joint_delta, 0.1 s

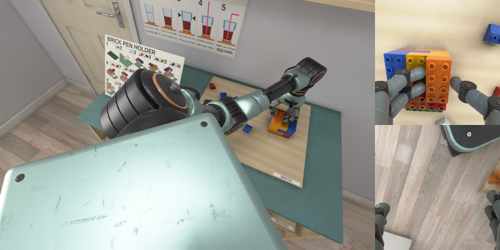R joints -27 19 100 17 -72 -67, 249 -332 653, 0 0 -100, 34 94 0, 126, tips 0 -75 146, 12 74 147, -12 74 147. L joints 40 16 64 15 -104 -53, 606 369 895, 2 -3 -100, -69 72 -3, 32, tips 0 25 145, 12 -24 146, -12 -24 146. Torso joints 747. Base. Head 71 55. Camera 77 68 1498, 18 54 -82, 94 -33 0

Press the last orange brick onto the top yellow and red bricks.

R500500499500501499500i500500500m500500500 L507504519504474506503t500501500i500498500m500498500 B500500500
